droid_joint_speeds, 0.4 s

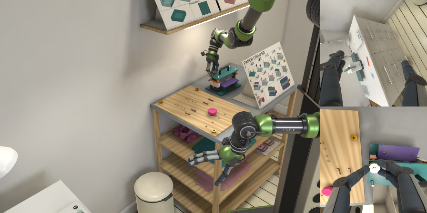R joints 87 32 47 28 -103 51, 156 -741 134, -4 -3 -100, -73 -68 5, 15, tips 0 -16 145, 12 16 146, -12 15 145. L joints -5 -26 121 0 -85 0, 416 191 198, 76 -7 -65, -64 6 -76, 126, tips 0 75 145, 12 -74 147, -12 -74 147. Torso joints 838. Base. Camera 622 999 996, -6 -85 -52, -99 10 -6

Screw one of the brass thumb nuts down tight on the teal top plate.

[0.01, -0.41, 0.65, 0.16, 0.98, 1.73, 1.00, 0.000, 0.000, 0.000, 0.000, 0.000, 0.000, 0.000, 0.000, 0.000, 0.00, 0.00, 0.00, 0.00, 0.00, 0.00, 0.00, 0.000, 0.000, 0.000, 0.000, 0.000, 0.000, 0.000, 0.000, 0.000, 0.000, 0.000, 0.000, 0.000]
